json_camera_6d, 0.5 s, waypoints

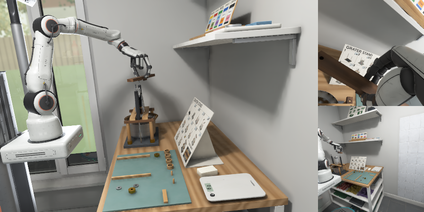R -102 -185 1457, 17 97 15, 90 -9 -42, 32, tips 20 39 176, 34 91 179, 9 92 177, -15 61 79, -31 59 72. Base. Camera 554, -8 -97 -21
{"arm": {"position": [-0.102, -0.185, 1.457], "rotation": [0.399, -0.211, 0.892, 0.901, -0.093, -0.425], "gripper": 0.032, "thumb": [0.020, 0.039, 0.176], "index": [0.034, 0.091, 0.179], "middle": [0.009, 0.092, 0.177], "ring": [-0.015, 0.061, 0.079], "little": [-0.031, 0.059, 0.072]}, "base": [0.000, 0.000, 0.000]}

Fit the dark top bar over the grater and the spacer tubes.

{"arm": {"position": [-0.141, -0.208, 1.525], "rotation": [0.055, -0.218, 0.974, 0.981, -0.172, -0.094], "gripper": 0.017, "thumb": [0.027, 0.076, 0.163], "index": [0.030, 0.069, 0.171], "middle": [0.008, 0.078, 0.171], "ring": [-0.015, 0.062, 0.079], "little": [-0.031, 0.059, 0.072]}, "base": [0.000, 0.000, 0.000]}
